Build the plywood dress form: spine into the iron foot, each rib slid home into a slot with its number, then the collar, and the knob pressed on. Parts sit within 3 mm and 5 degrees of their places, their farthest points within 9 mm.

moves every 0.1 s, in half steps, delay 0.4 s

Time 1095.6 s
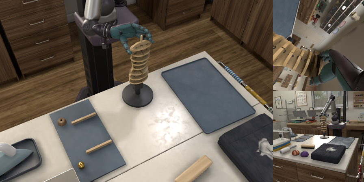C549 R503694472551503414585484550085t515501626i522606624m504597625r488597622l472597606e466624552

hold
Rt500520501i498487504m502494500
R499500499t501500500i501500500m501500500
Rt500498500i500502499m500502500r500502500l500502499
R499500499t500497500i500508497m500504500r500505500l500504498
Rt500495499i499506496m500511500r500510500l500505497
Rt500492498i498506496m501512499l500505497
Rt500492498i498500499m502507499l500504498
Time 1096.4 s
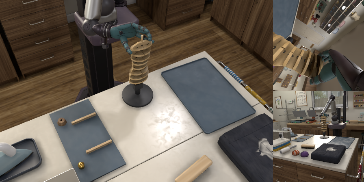C549 R503694472551503414585484550084t515501626i523606624m502595626r488596622l472597606e466624552

Ri499500499r500502500
R497498503t500497499i499501498m501499500
R493498510i499503497
R486498522i500504496
R473498543i500500499
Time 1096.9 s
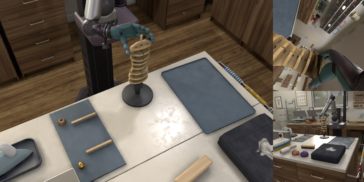C549 R503695472551503414585484550096t515490624i521609623m503608625r488606622l472604602e466624552

R461496559501500499500i500495503
R451484561509494502500i500493504
R450470549516486506500i500497502
R457442524530478511500
R472416499542472516500
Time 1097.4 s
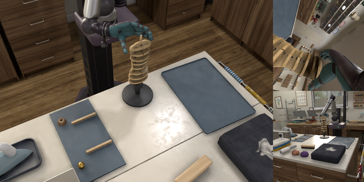C549 R501694475551503414585484550096t515488623i521610621m504607625r488607622l472604602e465623554

R506390476555472520500
R542372462565476521500
R583366459568486518500
R614370460567498512500
R637384470563508505500
